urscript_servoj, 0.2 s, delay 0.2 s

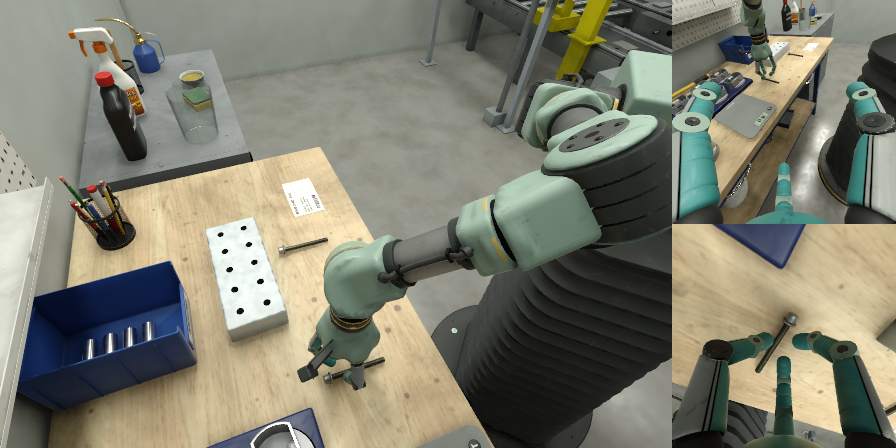R joints 114 -7 133 102 -94 -54 70, 473 -411 40, 4 -4 -100, -71 -71 0, 26, tips 0 -23 146, 17 10 145, -17 10 145. L joints 57 34 -35 96 -90 97 -146, 476 62 234, -19 -92 -35, -94 7 34, 142, tips 0 82 147, 71 -41 147, -71 -41 147. Torso joints 396. Camera 725 -307 672, -62 -29 -73, -42 91 0
servoj([1.9898, -0.1196, 2.3139, 1.7730, -1.6433, -0.9454, 1.2196]) # right
rq_move(209) # right
set_thumb([0.000, -0.023, 0.146]) # right
set_index([0.017, 0.010, 0.145]) # right
set_middle([-0.017, 0.010, 0.145]) # right
servoj([1.0026, 0.5990, -0.6022, 1.6746, -1.5757, 1.6922, -2.5481]) # left
rq_move(0) # left
set_thumb([0.000, 0.082, 0.147]) # left
set_index([0.071, -0.041, 0.147]) # left
set_middle([-0.071, -0.041, 0.147]) # left
set_torso([0.396])

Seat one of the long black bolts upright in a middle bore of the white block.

rq_move(195) # right
set_thumb([0.000, -0.025, 0.147]) # right
set_index([0.022, 0.012, 0.147]) # right
set_middle([-0.022, 0.012, 0.147]) # right
